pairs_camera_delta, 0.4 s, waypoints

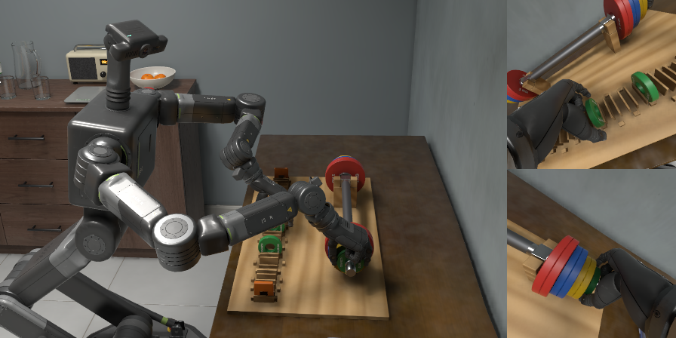R 232 221 1528, 5 84 54, 99 2 -11, 38, tips 16 11 125, 16 84 126, 6 45 63, -10 43 56, -22 41 51. L 57 151 1799, 2 96 30, -99 -1 11, 55, tips 15 1 125, 15 -95 125, 6 -43 74, -10 -41 66, -21 -39 60. Base. Camera 951, -3 -91 -42

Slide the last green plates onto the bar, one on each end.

R: position x=+0 y=-1 z=+0 rotation rx=-0.2 ry=-0.4 rz=-0.7 grip=-15 thumb thumb_x=+2 thumb_y=+33 thumb_z=-7 index index_x=+3 index_y=-32 index_z=-6 middle middle_x=+0 middle_y=+0 middle_z=+0 ring ring_x=+1 ring_y=-1 ring_z=+1 little little_x=+1 little_y=-1 little_z=+1 | L: position x=+0 y=+6 z=+3 rotation rx=+0.1 ry=+0.0 rz=+0.1 grip=+1 thumb thumb_x=+0 thumb_y=+0 thumb_z=+0 index index_x=+0 index_y=+0 index_z=+0 middle middle_x=+0 middle_y=-1 middle_z=-1 little little_x=+0 little_y=+0 little_z=-1 | base forward=+0 left=+0 turn_left=+0.0
